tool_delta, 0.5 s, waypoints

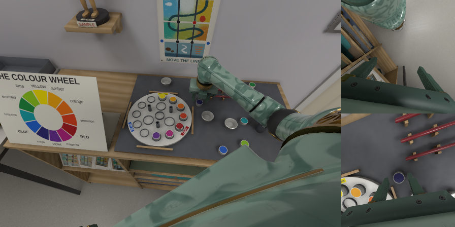R 137 560 472, 2 99 16, 99 0 -17, 50. L -327 722 -56, -3 99 10, -77 4 -63, 110. Base. Head -30 55. Camera 1428, 0 82 57, 100 0 0

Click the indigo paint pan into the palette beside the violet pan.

R498500514500500500500 L500500500 B500500500 E501500
